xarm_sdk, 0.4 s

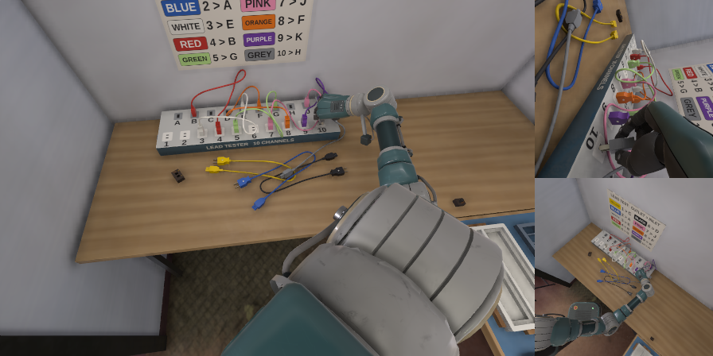R 427 -637 83, 51 -37 -78, 68 73 9, 1, tips 11 35 124, 21 57 126, 7 45 63, -10 43 56, -22 42 50. Base. Head -45 57. Camera 100 -56 693, 38 -38 -84, -71 -71 0
arm.set_servo_cartesian([426.5, -637.2, 83.1, 173.0, 38.4, 132.8])
arm.set_gripper_position(10)
arm.move_thumb(10.8, 34.7, 124.3)
arm.move_index(21.3, 57.0, 126.4)
arm.move_middle(6.6, 44.6, 62.6)
arm.move_ring(-9.9, 42.7, 55.6)
arm.move_little(-21.9, 41.7, 50.4)
base.move(0.0, 0.0, 0.0)
head.move(-44.8, 57.3)

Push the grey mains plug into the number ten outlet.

arm.set_servo_cartesian([428.8, -637.5, 84.2, 168.8, 45.0, 121.8])
arm.set_gripper_position(3)
arm.move_thumb(17.8, 53.8, 118.3)
arm.move_index(18.9, 37.4, 118.2)
arm.move_ring(-10.2, 42.1, 55.9)
arm.move_little(-21.4, 41.3, 50.7)
base.move(0.2, 0.0, 0.0)
